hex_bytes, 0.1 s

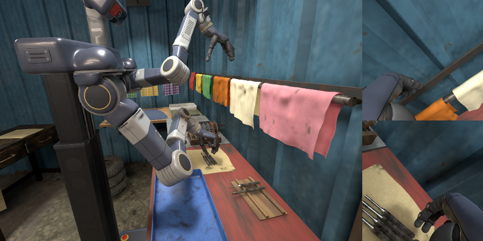R 125 407 782, 14 98 -13, 96 -11 26, 18, tips 15 31 124, 24 63 126, 6 63 125, -10 41 62, -21 39 57. L 183 -34 855, 0 100 0, -99 0 -11, 96, tips 15 12 123, 21 -106 124, 4 -106 125, -13 -107 122, -28 -104 102. Base. Camera 1290, -1 29 96, 100 5 0

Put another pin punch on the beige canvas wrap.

7E18017F57D98117D3D0F800800800800800800800800800802803816800800800800800800800800800000800800800800800800800800800800800800800800800800800800
